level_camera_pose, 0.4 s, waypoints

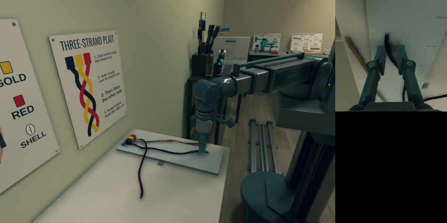R 127 448 609, 0 100 0, -28 0 -96, 18. Base. Camera 1271, -1 43 90, 100 2 0
R532612402500600500472500404018 B500500500

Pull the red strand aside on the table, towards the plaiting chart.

R511610386500600500434500425023
